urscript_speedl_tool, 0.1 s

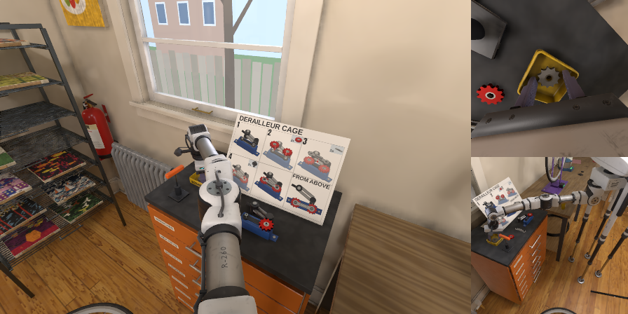R -141 572 728, -3 98 17, -20 -18 96, 51. Base. Head -8 33. Camera 595, 0 55 84, 100 0 0

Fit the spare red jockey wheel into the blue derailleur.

speedl(in_tool([0.000, 0.000, 0.000, 0.00, 0.00, 0.00]), a=5)
rq_move(118)
set_base([0.000, 0.000, 0.00])
set_head([0.00, 0.00])
